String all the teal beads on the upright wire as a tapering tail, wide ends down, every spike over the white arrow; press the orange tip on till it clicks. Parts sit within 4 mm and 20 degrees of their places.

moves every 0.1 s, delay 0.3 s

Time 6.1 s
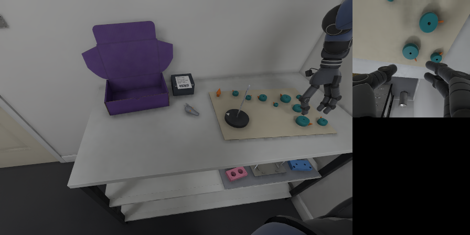C546 R652616377506594466599500516066t500455676i515543678m485543678e639461318

R495526504
R496523502
R498516500
R498507499
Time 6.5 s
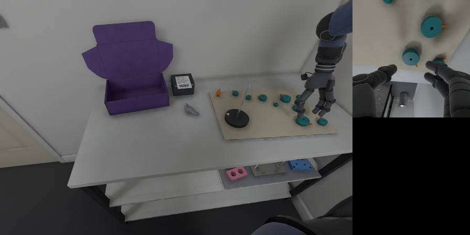C546 R651624379506594466599500516066t500455676i515543678m485543678e639465322

hold
R499498499
hold
hold
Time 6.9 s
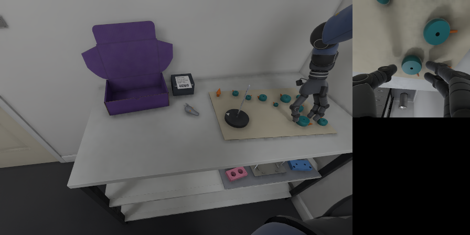C546 R650630379506594466599499516066t500455676i515543678m485543678e640470326

R500501498
R500502497500500501500
R499503497
R499502498
R499501498
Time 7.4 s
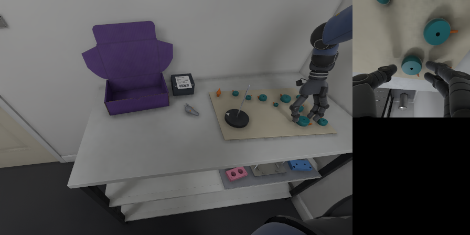C546 R651631379506594466599500516066t500455676i515543678m485543678e641470325

R499500499
R499500499
R500501499
R500501499
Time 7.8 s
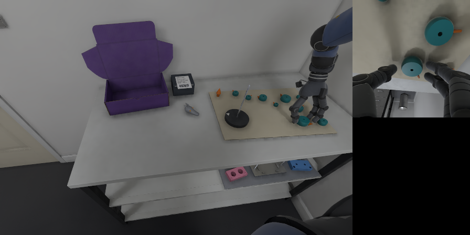C546 R650632378505594466599500516066t500455676i515543678m485543678e641471326

R499498499
hold
hold
hold
hold
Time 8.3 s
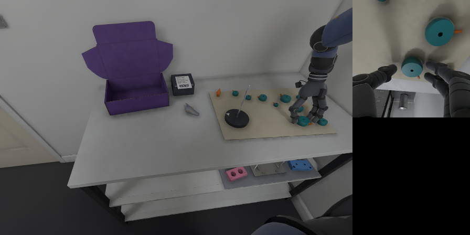C546 R650632379505594466599500516066t500455676i515543678m485543678e642471326

hold
Rt500505500i500495500m500495500
R500498499500500499500
Rm500495500
Rt500504500i500495500m500495500
Rt500504500i500495500m500495500
Rt500504500m500495500
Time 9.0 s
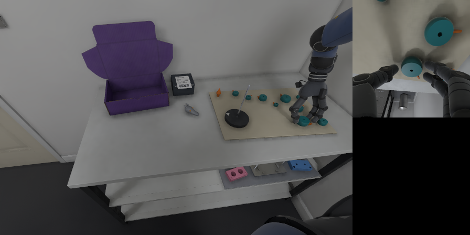C546 R651632379506594466599500516058t500459676i515539678m485539678e641471326

Rt500504500i500495500m500495500
Rt500504500i500496500m500495500
Rt500504500i500495500m500496500
Rt500499500i500501500m500496500
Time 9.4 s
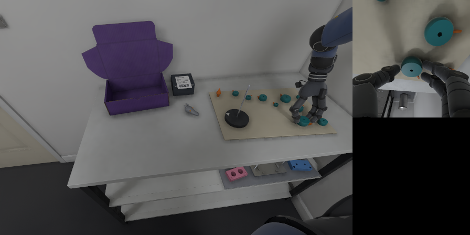C546 R651632379506594466599500516049t500463676i515535678m485534678e641471326

Rt500501500i500499500m500499500
Rt500504499i500497499m500498499
R499497499t500508499i500494499m500496499
R499491499t500509498i500493499m500495499
R499483499501501500500
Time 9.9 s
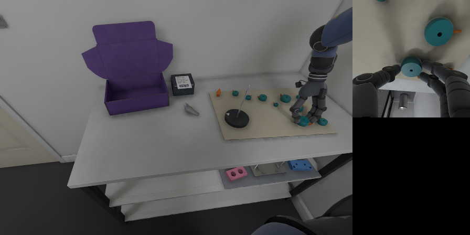C546 R651632379506594466599500516045t500464677i515534678m485530678e641471326

R494473499504507497500i500493498m500494498
R487465499507514494500i500492498
R481463500511522492500
R477465501514528492500
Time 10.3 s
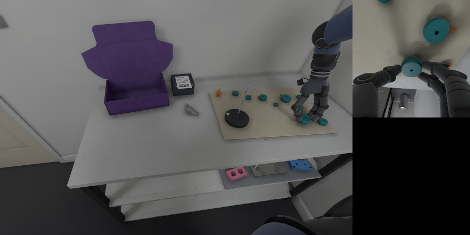C546 R650628378506594467599499514043t500466676i515533678m485530678e641469324

R475466502516531493500
R474466502516533494500
R472466502516534496500
R471468503515534498500
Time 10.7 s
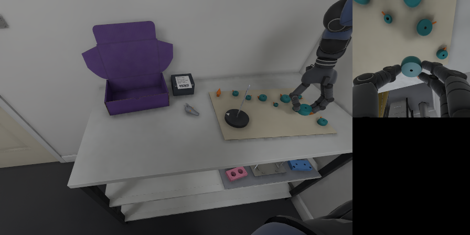C546 R643613380508598482597488478042t500466676i515533678m485529677e647462308

R471469502515535500500
R470470502514535502500
R469471503514535505500
R469473503513535507500
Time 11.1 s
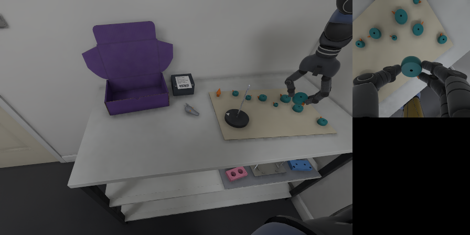C546 R631600382509600502573495432042t500466676i515533678m485529677e655460291

R468474503512535508500
R467476503510535510500
R465478504509535512500
R465480505507535514500
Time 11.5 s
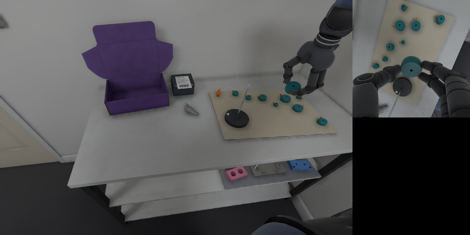C546 R618588384507598518528515405042t500466676i515533678m485529677e661461281

R463483505505535516500
R462486505503534518500
R461490505500533518500
R461494505498533519500
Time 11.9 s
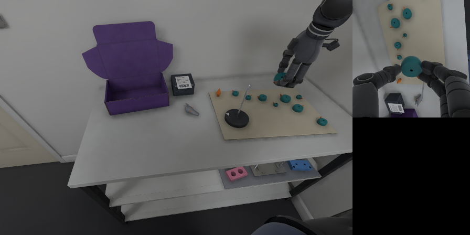C546 R603579387502596528473527408042t500466676i515533678m485529677e663463279

R460498505496529518500
R461502504496525517500
R470503503497518512500
R479503502499510507500
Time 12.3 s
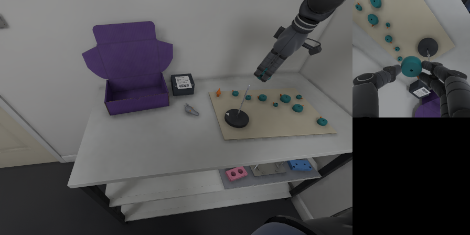C546 R586576390491595530427514433042t500466676i515533678m485529677e663466284

R489501500500504503500
Rt500508498m500495500
hold
hold
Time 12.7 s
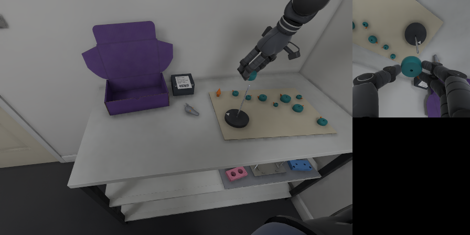C546 R575578392484594529413500452042t500466676i515533678m485529677e662468290

R500501493500499500500
R500503486500498500500
R501505481500498500500
R501507482500498500500
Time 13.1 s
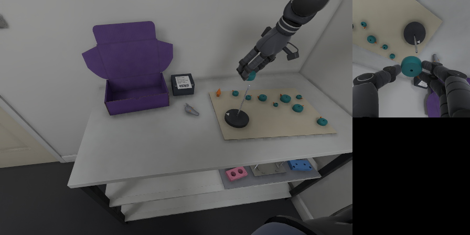C546 R574578391483594529412500452042t500466676i515533678m485529678e662468291

R500509488
R499511495
R499515498
R499520499
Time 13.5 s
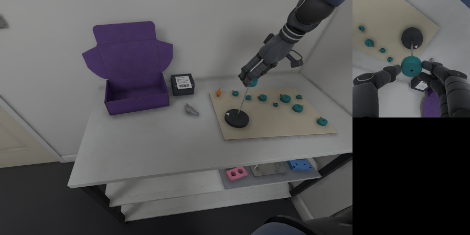C546 R575581385482594529414500449042t500466676i515533678m485529678e666472288

R499530499
R499540498
R499546498
R499546498
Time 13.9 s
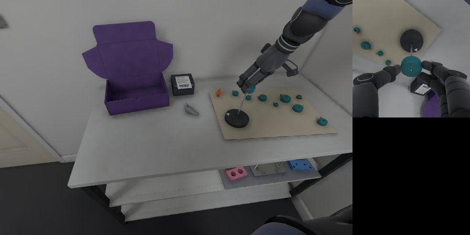C546 R575590384483594529414500449042t500466676i515532678m485529678e667475290

R499546498
R499544498
R499539498
R499531498
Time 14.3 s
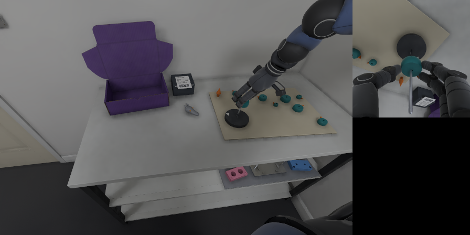C546 R575610384483594528414500449042t500466676i515532678m485529678e668482299

R500521498
R499512498
R499505498
hold
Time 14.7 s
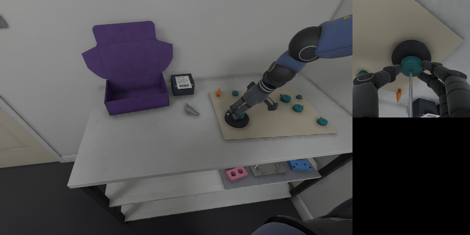C546 R575626384483594528414500449042t500466676i515532678m485529678e667489307

hold
R499498499
hold
R499499499
hold
R499498499
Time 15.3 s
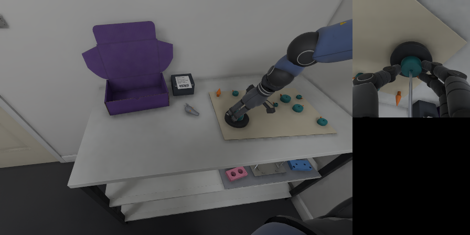C546 R575628384483594529414500449042t500466676i515532678m485529678e668491308

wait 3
Rt500506499i500496499m500497499
Rt500502500i500499500m500499500
Rt500499500i500501500m500501500
Rt500498500i500502500m500502500
Rt500498500i500503500m500503500
Ri500502500
Rt500499500i500501500
hold
R500498498t500495500i500504500m500507500
R502495494t500497500
R506490490m500506500
R512483486501501499500e521517474
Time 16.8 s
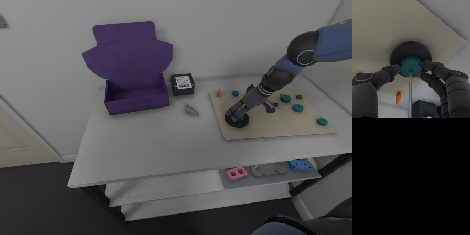C546 R575628384483594529414500449049t500463677i515535678m485532678e668491308

R517478485501501498500i500501500e525520467
R528480490501503496500
R541486500502507494500
R550490509502509493500
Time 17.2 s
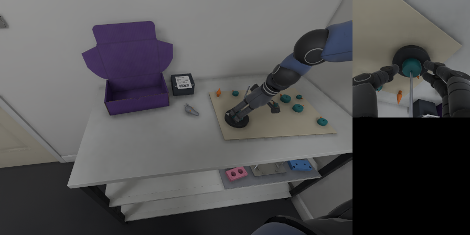C546 R578624380483594529414500449057t500460677i515539678m485539678e673494301

R554493515503510493500
R555494519503510493500e509506481
R554495521502510494500e507503485
R554495525502510496500e505503488
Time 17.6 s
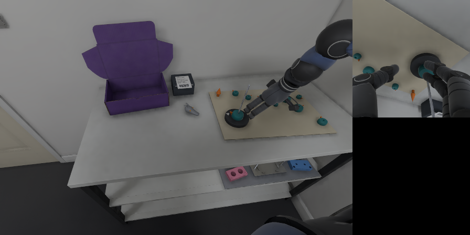C546 R595618380491594533410507457057t500460677i515539678m485539678e681500288

R552497529502510498500e504504492
R549498532501509500500e503508498
R547499536500509502500
R543501538499508503500
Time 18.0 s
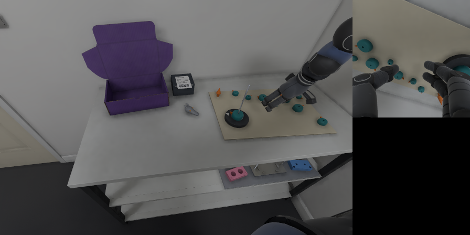C546 R618617389502593536406513470057t500460677i515539678m485539678e684503280

R538503539499508505500
R531504537499507505500
R525507532499506505500
R517510525499504504500
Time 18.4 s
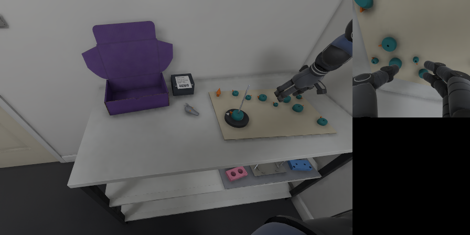C546 R638617404503594535402509482057t500460677i515539678m485539678e684506282

R509512513500503502500
R503510504
R500505500501501500500
hold
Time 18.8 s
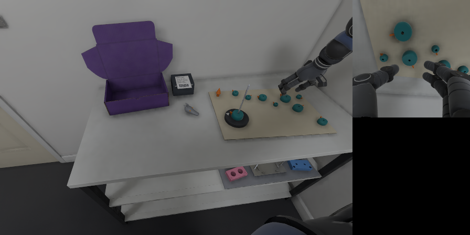C546 R649621418498595532401501490057t500460677i515539678m485539678e682509290

hold
hold
hold
R500502498
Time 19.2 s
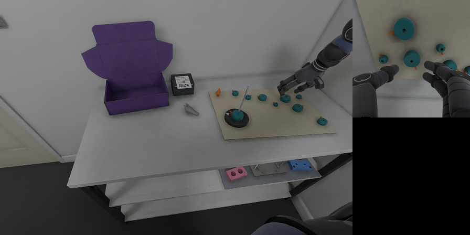C546 R650624419498595532400500492057t500460677i515539678m485539678e682510292

R500507496
R500511496
R500513497t500504500i500496500m500495500
R499512498t500505500i500495500m500494500
R499509499t500505500i500495500
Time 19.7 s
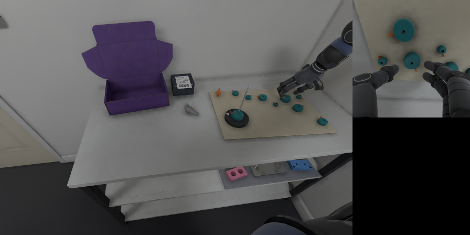C546 R651627419498595532400500492057t500460677i515539678m485539678e683511291

R499504499t500505500i500495500m500494500
Rt500505500i500495500m500494500
Rt500505500i500495500m500494500
Rt500501500i500501500m500494500
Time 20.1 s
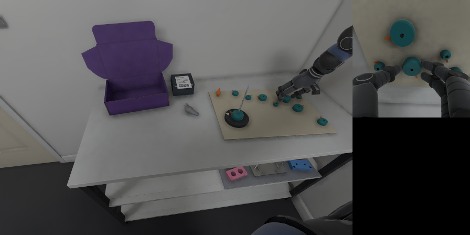C546 R651632419498595532400500492047t500464677i515535678m485534678e683513292

Ri500501500m500494500
Rt500503499i500498499m500498499
Rt500507498i500495499m500497498
hold
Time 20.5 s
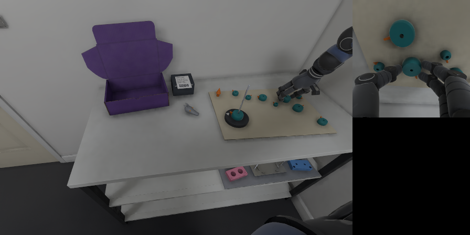C546 R651632419498595532400500492041t500467677i515533678m485528679e683514292

hold
Rm500496499
Rt500506499i500495499m500495499
Rt500507498i500494499
Rt500508498m500494499
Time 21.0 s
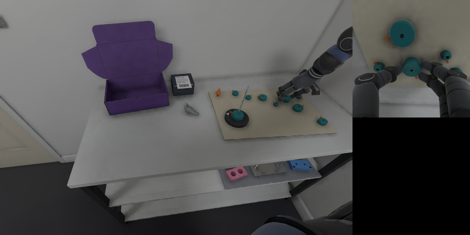C546 R651632419498595532400500492039t500468676i515532678m485528678e683514292

hold
Ri500493499
R499497499t500508498
R499491499
R498484498500499500500
R491474495501498498500
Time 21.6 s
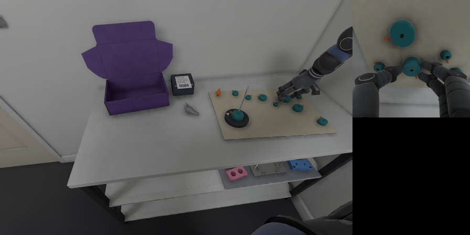C546 R651632419498595532400500492039t500469676i515532678m485527678e683514292

R481467492502496496500
R469464487502493494500
R460465483502491492500
R455465482502491492500
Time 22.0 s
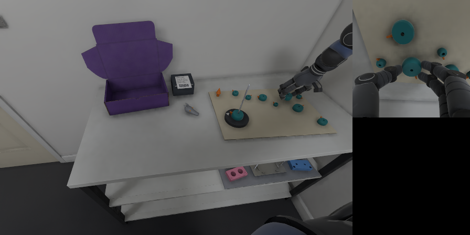C546 R649626418498594533400501490039t500469676i515532678m485527678e683511290

R454466482501490494500
R455466482499489496500
R456466481498489497500
R455465482498489499500
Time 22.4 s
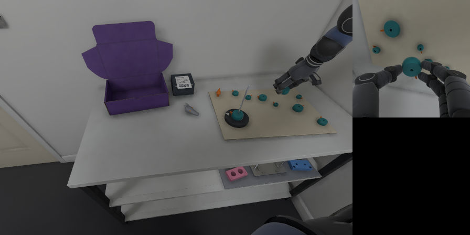C546 R634612412504593537403513479039t500469676i515532678m485527678e680500289

R455467482498489501500
R455467482497488503500
R455468482496488504500
R455468482495487506500
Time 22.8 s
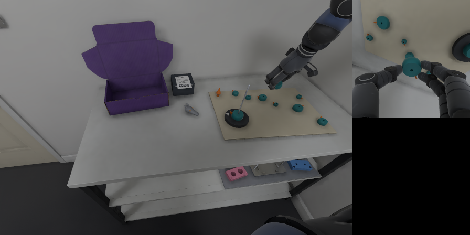C546 R615598405504593536408518464038t500469676i515532678m485527678e674486290

R455469483495487508500
R456474483495488509500
R460482484496490508500
R470491488498493505500
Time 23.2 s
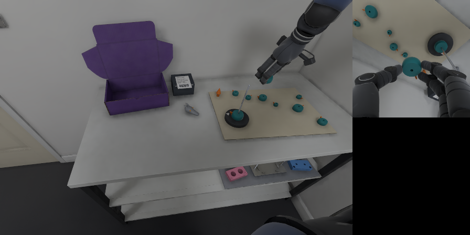C546 R596585397493595532416512448038t500469676i515532678m485527678e669478289

R481497493
R490499496
hold
R499499499
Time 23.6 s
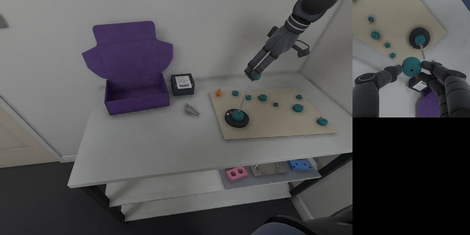C546 R579578391481595526423502436038t500469676i515532678m485527678e668475289

R499499499500499501500
hold
hold
R498500493500501500500
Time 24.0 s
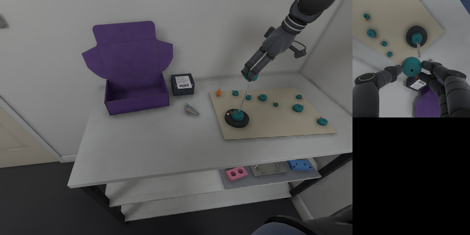C546 R577578390480595525424501435038t500469676i515532678m485527678e667475290

R496502487
R495505484
R496507485
R497509491
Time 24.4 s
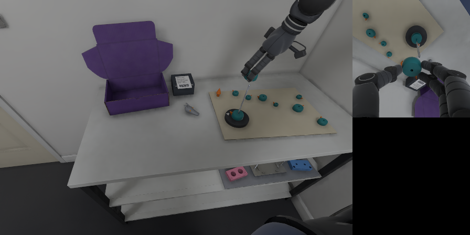C546 R577578390479595525424500435038t500469676i515532678m485527678e668476289

R498510496
R499512498
R499516499
R499526499500501500500
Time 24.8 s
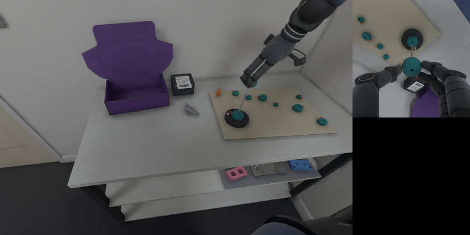C546 R575582385479594525424500435038t500469676i515532678m485527678e670478289

R499535499
R499541498
R499542498
R499542498
